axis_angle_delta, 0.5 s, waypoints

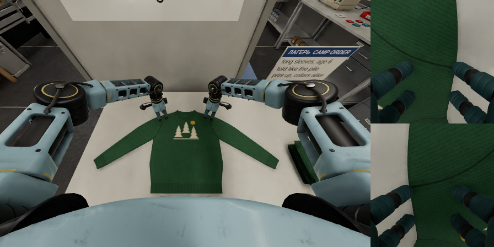R 559 -147 47, 0 0 -100, -92 40 0, 40, tips 19 -28 131, 19 28 131, -19 28 131, -19 -28 131. L 557 141 47, 0 0 -100, 91 41 0, 40, tips 19 28 131, 19 -27 131, -19 -27 131, -19 27 131. Base. Head 0 57. Camera 125 0 638, 54 0 -84, 0 -100 0

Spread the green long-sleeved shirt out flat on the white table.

right position: 0.1 0.0 -3.1; rotation: 0.28 -0.95 -0.11 0.1; gripper: 4.0; thumb: 0.0 0.0 0.0; index: 0.0 0.0 0.0; middle: 0.0 0.0 0.0; ring: 0.0 0.0 0.0
left position: 0.0 0.0 -3.2; gripper: 4.0; thumb: 0.0 0.0 0.0; index: 0.0 0.0 0.0; middle: 0.0 0.0 0.0; ring: 0.0 0.0 0.0
